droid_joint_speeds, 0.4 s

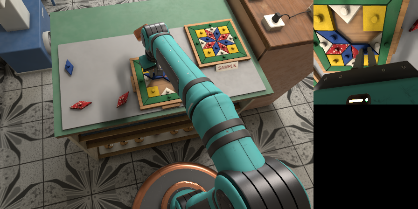R joints -6 0 112 0 68 -8, 629 58 45, 0 0 -100, -24 97 0, 12. Base. Camera 147 191 815, 39 -14 -91, -22 -97 5

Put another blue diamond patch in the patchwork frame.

[0.00, 0.00, 0.00, 0.00, 0.00, 0.00, 1.00, 0.000, 0.000, 0.000]
